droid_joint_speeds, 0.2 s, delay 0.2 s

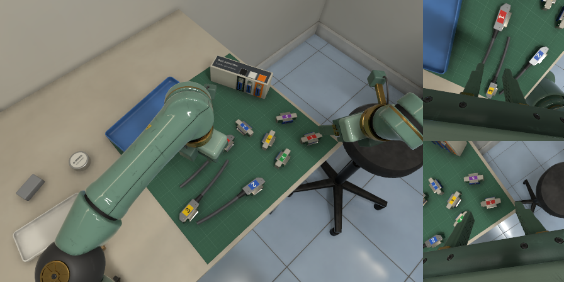R joints 135 22 -105 88 -113 79 -150, 674 -59 938, 48 13 -87, 28 -96 1, 72. L joints 126 46 -88 89 138 -118 50, 615 260 935, 11 -7 -99, -55 -84 -1, 34. Torso joints 133. Camera 335 233 1526, 46 1 -89, -2 -100 -2

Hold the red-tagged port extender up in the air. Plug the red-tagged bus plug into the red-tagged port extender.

[-0.18, -0.18, -0.03, -0.25, -0.05, -0.12, 0.01, 0.35, -0.25, -0.25, 0.13, -0.39, -0.21, 0.13, -0.43, 0.69, 0.000]
